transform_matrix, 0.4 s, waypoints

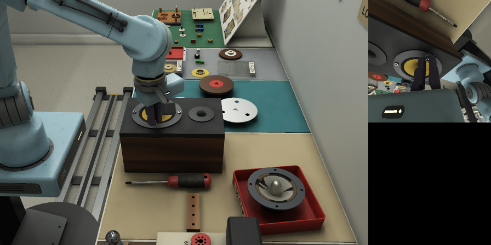R 472 -138 151, 0 0 -100, -75 -66 0, 8. Base. Camera 570 -805 641, -3 80 -60, 100 4 -1
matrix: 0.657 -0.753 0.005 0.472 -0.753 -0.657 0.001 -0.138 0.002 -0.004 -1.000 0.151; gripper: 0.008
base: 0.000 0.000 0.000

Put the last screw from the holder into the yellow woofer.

matrix: 0.657 -0.754 0.005 0.472 -0.754 -0.657 0.001 -0.138 0.002 -0.004 -1.000 0.147; gripper: 0.005
